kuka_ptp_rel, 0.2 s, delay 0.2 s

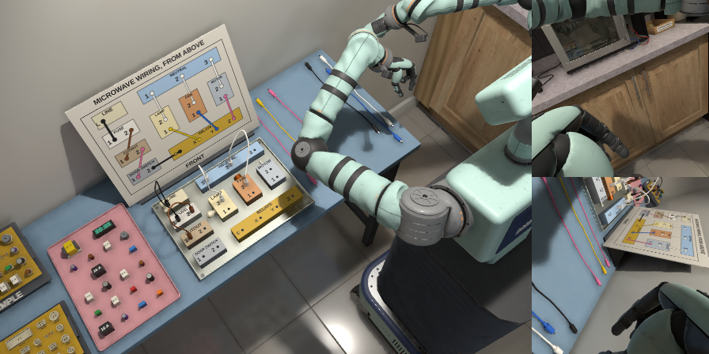R joints 102 55 -79 99 93 -56 2, 587 -59 212, 52 -16 -84, 24 97 -4, 11, tips 13 22 105, 13 56 106, 5 36 62. L joints 79 33 -43 97 140 -100 27, 386 -30 206, -42 0 -91, -1 100 0, 11, tips 13 -23 104, 13 -56 105, 6 -36 63. Torso joints 234. Base. Camera -122 698 1289, 42 -23 -88, -57 -82 -6

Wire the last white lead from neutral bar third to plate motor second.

R: PTP_REL {A1 -5.66, A2 -3.26, A3 0.52, A4 -4.98, A5 -6.69, A6 7.19, A7 -7.56}
R: GRIP(13.0)
L: PTP_REL {A1 -3.09, A2 -1.77, A3 -0.95, A4 -2.37, A5 -3.34, A6 0.65, A7 -3.91}
L: GRIP(10.8)
